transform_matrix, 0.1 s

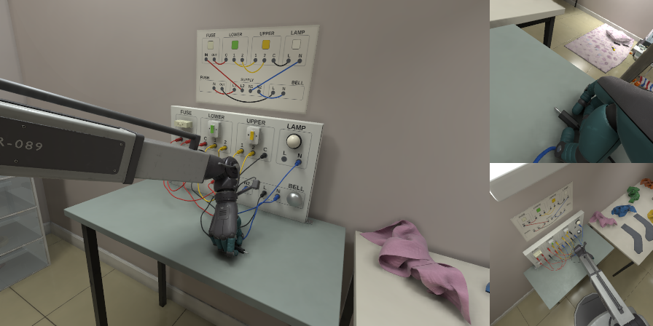R 621 -93 779, 26 -20 -95, -84 -53 -12, 8, tips 18 29 104, 18 67 105, 6 36 87, -9 31 78, -19 32 70. Base. Camera 239 -446 1191, 70 65 -29, 70 -71 8
matrix: 0.474 -0.842 0.259 0.621 -0.826 -0.527 -0.199 -0.093 0.304 -0.119 -0.945 0.779; gripper: 0.008; thumb: 0.018 0.029 0.104; index: 0.018 0.067 0.105; middle: 0.006 0.036 0.087; ring: -0.009 0.031 0.078; little: -0.019 0.032 0.070
base: 0.000 0.000 0.000

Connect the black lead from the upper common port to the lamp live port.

matrix: 0.474 -0.842 0.258 0.621 -0.826 -0.527 -0.199 -0.092 0.304 -0.119 -0.945 0.773; gripper: 0.007; thumb: 0.018 0.031 0.104; ring: -0.009 0.031 0.077; little: -0.017 0.033 0.070
